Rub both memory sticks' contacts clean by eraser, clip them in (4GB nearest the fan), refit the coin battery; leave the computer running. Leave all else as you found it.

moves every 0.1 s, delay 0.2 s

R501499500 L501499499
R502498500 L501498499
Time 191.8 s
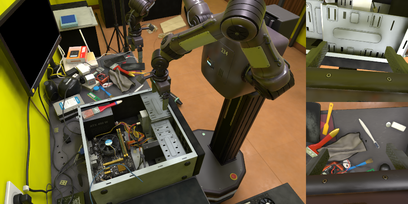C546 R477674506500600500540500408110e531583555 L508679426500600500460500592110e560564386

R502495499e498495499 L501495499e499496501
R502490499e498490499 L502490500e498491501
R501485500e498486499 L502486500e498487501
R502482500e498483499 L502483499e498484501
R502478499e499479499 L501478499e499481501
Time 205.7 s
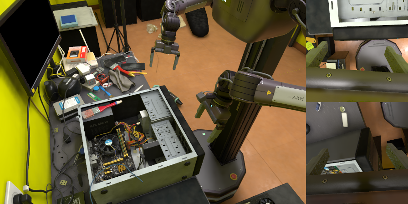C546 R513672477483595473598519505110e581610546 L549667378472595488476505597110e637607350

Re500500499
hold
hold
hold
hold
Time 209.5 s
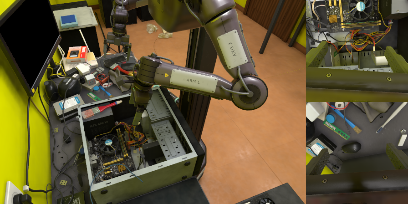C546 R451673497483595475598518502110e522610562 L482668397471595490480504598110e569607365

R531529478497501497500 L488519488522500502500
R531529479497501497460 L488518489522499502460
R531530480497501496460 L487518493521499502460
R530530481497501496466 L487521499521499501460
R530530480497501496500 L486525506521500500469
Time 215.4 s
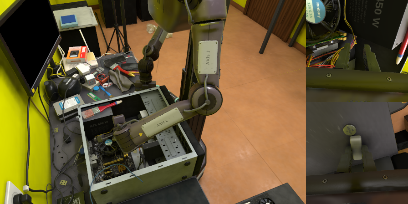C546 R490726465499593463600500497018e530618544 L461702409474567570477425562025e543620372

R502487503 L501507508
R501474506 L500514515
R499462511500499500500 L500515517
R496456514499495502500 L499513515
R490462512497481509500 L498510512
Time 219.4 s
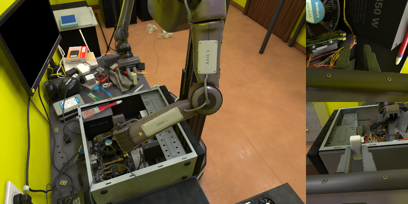C546 R479675457534521408406500465018e472601571 L461702409474567570476426563025e543620373

hold
hold
L501501501
L500507507
L500513514
L500514516
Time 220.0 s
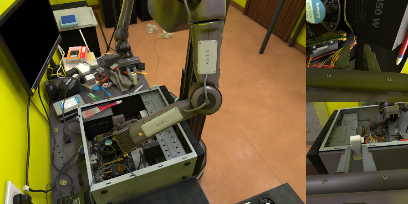C546 R479675457534521408406500465018e472602571 L461703409474567570476426563025e543620373

L500512514
L499510510
R501500500 L499507508
L500505503
L501504500
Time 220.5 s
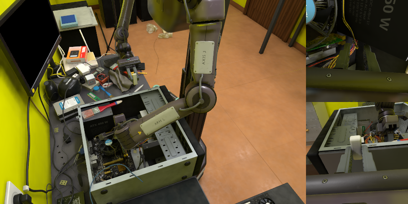C546 R479675457534521408406500465018e472602571 L460710416474567570476426563025e540623377

L502504498
L502504498
L501505500
L501505501
L501505501
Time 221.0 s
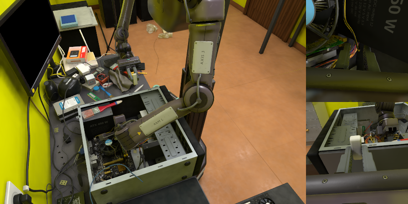C546 R479675457534521408406500465018e472602570 L460712417474566570477425562024e538623377

L501504502
L500500503
L499496504
L497496501
L495499496
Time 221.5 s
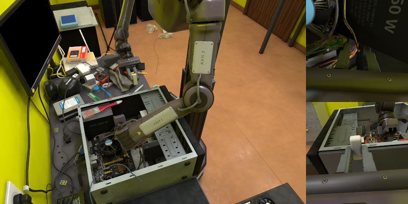C546 R479675457534521408406500465018e472602570 L460712417474567570476426563025e538623378

L498502494
L501504496
L502505499
L502505500
L501505501
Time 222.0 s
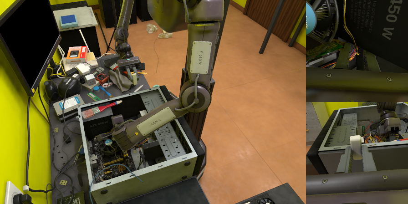C546 R479675457534521408406500465018e472602570 L458711416474567570477425562024e537623377

L501506502
hold
L501505502
L500503504
L500499505
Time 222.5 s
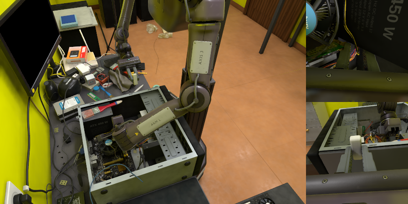C546 R479675457534521408406500465018e472602570 L458712416474566570477425562024e536623378

L503491498
L506483489
L508479481
L509480482
L506487489
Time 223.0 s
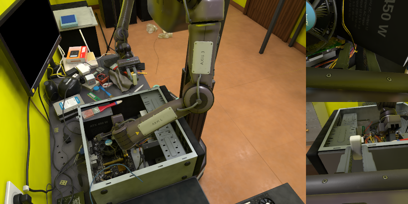C546 R479675457534521408406500465018e472602570 L459708414474567569476426563025e539622376

L502495496
hold
hold
L500507508
L501514514
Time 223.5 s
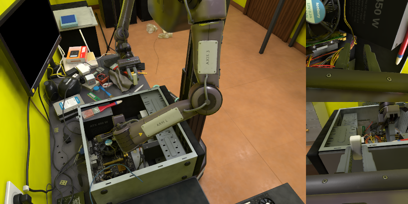C546 R479675457534521408406500465018e472602570 L461702409474567570476426563025e543620372

L500516516
L499514514
L499510510
L499507507
L500506503
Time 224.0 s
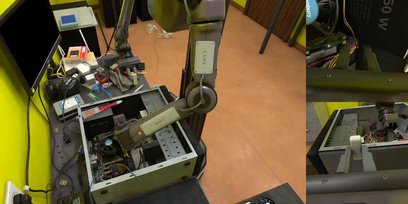C546 R479675457534521408406500465018e472602570 L461709415474567570476426563025e540623376

L501506499
L502504498
hold
hold
L501504500
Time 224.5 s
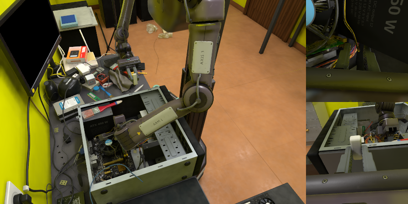C546 R479675457534521408406500465018e472602570 L460712417474566570477425562024e538623378

L501505501
L501505501
hold
hold
L501505502
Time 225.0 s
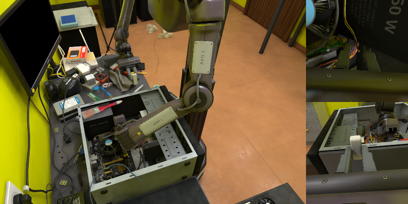C546 R479675457534521408406500465018e472602570 L460712417474566570477425562024e538623378

hold
hold
hold
L502502497
hold
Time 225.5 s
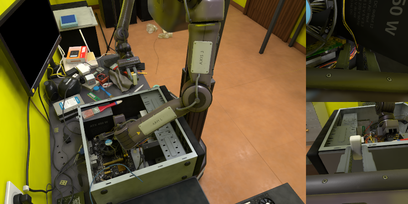C546 R479675457534521408406500465018e472602570 L460713418474566570477425562024e537624378

L502501497
L502497498
L501494499
L498494497
L496498494
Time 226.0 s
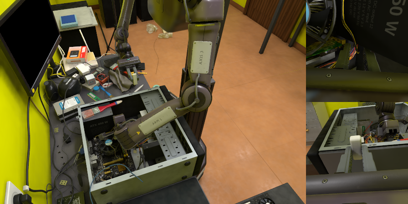C546 R479675457534521408406500465018e472602570 L460712418474567570477425562025e538624378

L497502494
L500504497
L501505499
L501505500
L500505501
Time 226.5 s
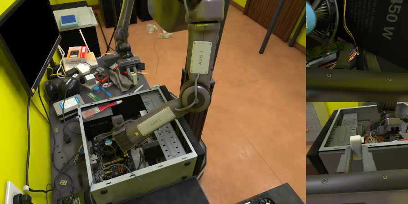C546 R479675457534521408406500465018e472602570 L458711416474567570477425562024e536623377

L500505502
hold
hold
hold
hold
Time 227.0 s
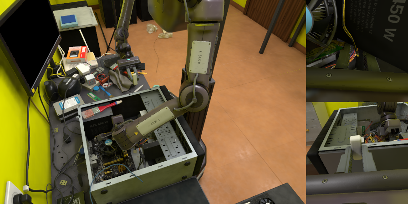C546 R479675457534521408406500465018e472602570 L458712418474566570477425562024e535624378

L501500499
L501496500
L503489493
L507482485
L508478480
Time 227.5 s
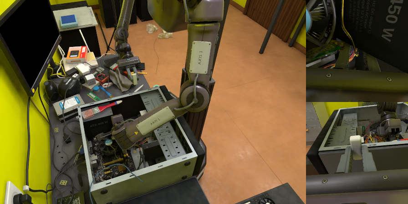C546 R479675457534521408406500465018e472602570 L458711417474567570476426562025e536624378

L508479481
L506488489
L502496497
hold
hold
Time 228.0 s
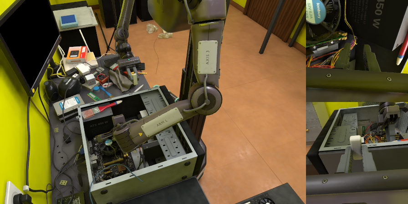C546 R479675457534521408406500465018e472602570 L461703409474567570476426563025e543620373

hold
hold
hold
L502499500
hold
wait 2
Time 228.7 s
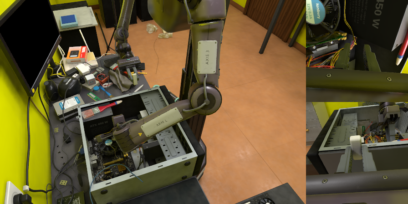C546 R479675457534521408406500465018e472602570 L461703409474567570476426563025e543620373

L504499493492509501496
L507498486484518501492
L508497483481522501500
L509497483481523501488
L508496483481522502500
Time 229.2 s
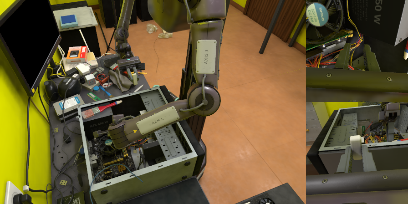C546 R479675457534521408406500465018e472602570 L463702405485577562489436576025e541619370

L508496482481522502497
L507496482481522501500
L506495481481522501500e484488488
L506496482481522501500e485487488
L506497481481522501491
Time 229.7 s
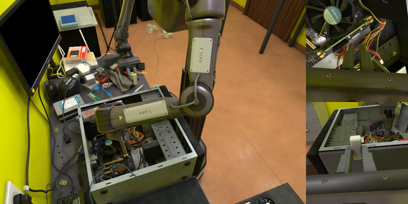C546 R479675457534521408406500465018e472602570 L467700395504594533526468591009e535614363

L506499483481522501500
L505500483482523501500
L506503481486526497500
L507508478488529491500
L507514478489531488500
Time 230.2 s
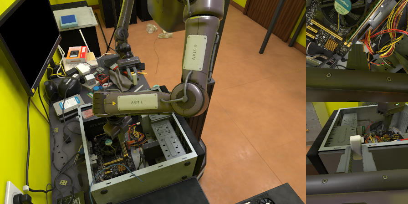C546 R479675457534521408406500465018e472602570 L470700385509599495564498576000e529609359

L506518481491530488500
L505523486494522491500
L503525492496513495500
L502516497
L501505499
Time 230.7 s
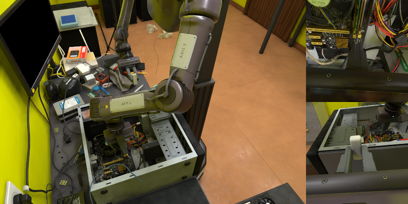C546 R479675457534521408406500465018e472602570 L473710375520594472592491538000e519610363

L501500500500500501500
hold
hold
L501503500
L501506500
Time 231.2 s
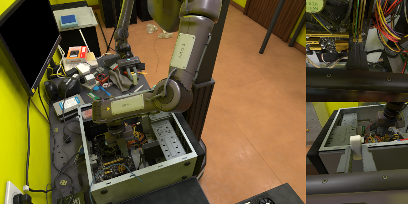C546 R479675457534521408406500465018e472602570 L473713375520594471593491535000e518611364

L502508500
L502507499
L502506498
L503507497
L503507496
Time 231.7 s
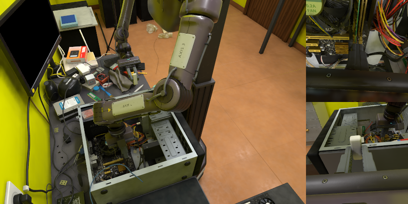C546 R479675457534521408406500465018e472601570 L473715375520594470593492535000e517611364

hold
L501503500
L501499502501500500510
L501490504500500500506
L499482506500500501508
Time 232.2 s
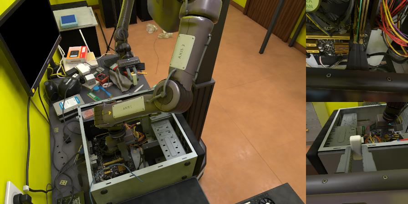C546 R479675456534521408406500465018e472602570 L474717373520593471593491535000e518611364

L496481512504500503500
L494486517508499505500
L493494519512499507500
L493499519514499509500
L492501519515499510500
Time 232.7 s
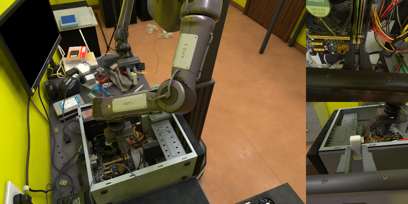C546 R479675457534521408406500465018e472602570 L471709379515597479593494535006e520610362

L492501518514500510500
L495500511509500506500
hold
hold
hold
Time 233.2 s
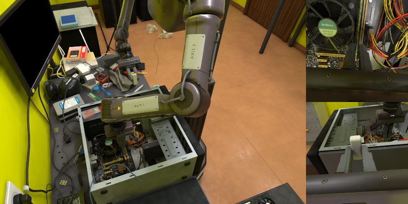C546 R479675457534521408406500465018e472602570 L467710387500600500594500535006e529607357

L501506500
L501513500
L502514501
L501511501
hold
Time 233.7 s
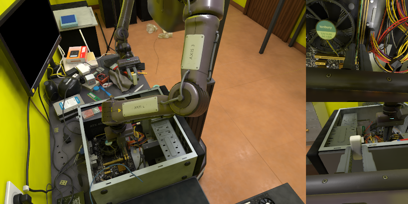C546 R479675457534521408406500465018e472602570 L467713387501600500594499535006e528608358

L501501500
hold
L501500500500500501494
hold
L501500500500500500500
